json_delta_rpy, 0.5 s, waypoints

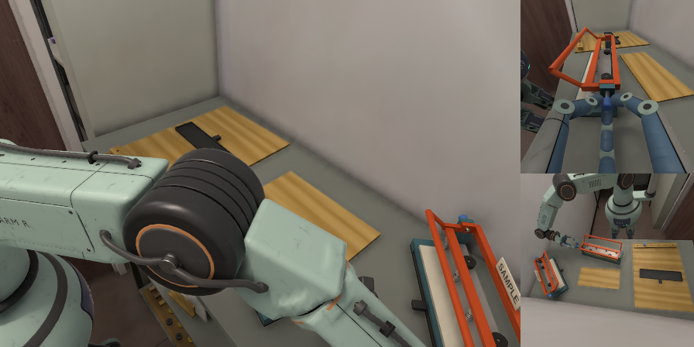R 391 -318 94, 18 92 -36, 81 -34 -47, 13, tips 0 -15 146, 13 7 146, -12 7 146. Base. Camera 97 -504 614, 50 59 -63, 77 -63 3

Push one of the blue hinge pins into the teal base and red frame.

{"arm": {"position": {"x": 2.1, "y": 11.6, "z": -0.2}, "rotation": {"roll": 0.5, "pitch": 0.0, "yaw": 0.1}, "grip": 0.00, "thumb": {"thumb_x": 1.0, "thumb_y": 8.9, "thumb_z": -4.5}, "index": {"index_x": -10.4, "index_y": -8.0, "index_z": -6.0}, "middle": {"middle_x": 7.1, "middle_y": -4.9, "middle_z": -3.6}}, "base": {"forward": 0.0, "left": 0.2, "turn_left": 0.0}}
